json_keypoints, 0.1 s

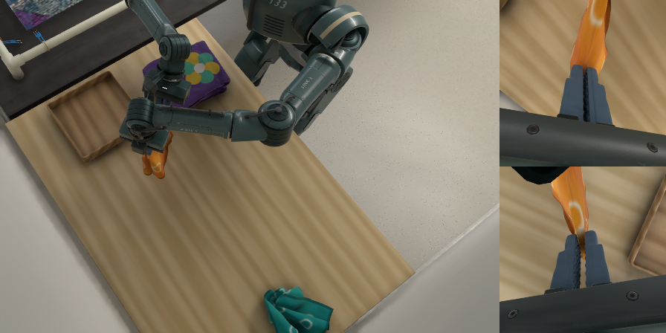R 501 68 997, 45 22 -87, 56 -82 8, 7. L 579 124 994, 1 -10 -100, -57 82 -8, 3. Base. Camera 789 751 2298, -28 -30 -91, -80 60 4
{"right": {"points": [447.2, 41.2, 1100.6, 493.5, 78.8, 995.6, 508.9, 56.3, 997.9]}, "left": {"points": [578.3, 135.1, 1113.8, 572.7, 132.9, 993.4, 585.5, 114.5, 995.3]}, "base": [0.0, 0.0, 0.000]}

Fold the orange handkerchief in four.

{"right": {"points": [456.8, 2.1, 1101.5, 502.0, 42.7, 997.4, 517.8, 24.4, 999.9]}, "left": {"points": [576.8, 114.1, 1115.6, 576.0, 110.1, 995.3, 589.5, 94.9, 997.4]}}
